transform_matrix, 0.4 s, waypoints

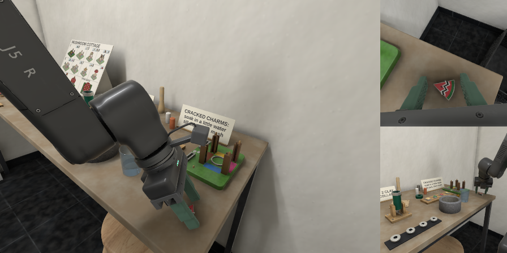R 413 -214 822, 27 -46 -85, -86 -51 0, 52. Base. Camera 192 -328 1114, 77 48 -43, 56 -82 9
matrix: 0.429 -0.862 0.269 0.413 -0.731 -0.507 -0.456 -0.214 0.530 0.000 -0.848 0.822; gripper: 0.052
base: 0.000 0.000 0.000

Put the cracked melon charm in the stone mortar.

matrix: 0.432 -0.859 0.274 0.414 -0.734 -0.511 -0.447 -0.215 0.524 -0.008 -0.852 0.819; gripper: 0.031
base: 0.000 0.000 0.001
